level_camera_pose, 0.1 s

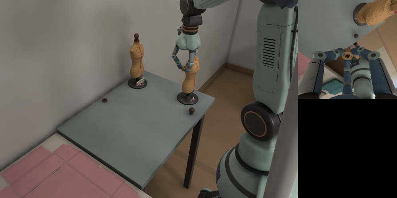R 154 496 861, -1 100 0, 97 1 -25, 24, tips 0 -18 146, 17 10 146, -19 11 146. Base. Camera 1576, 1 61 79, 100 -1 0
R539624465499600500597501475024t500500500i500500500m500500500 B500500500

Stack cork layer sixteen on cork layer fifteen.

R545618478500600500583500444009t500508497i489494495m511494495
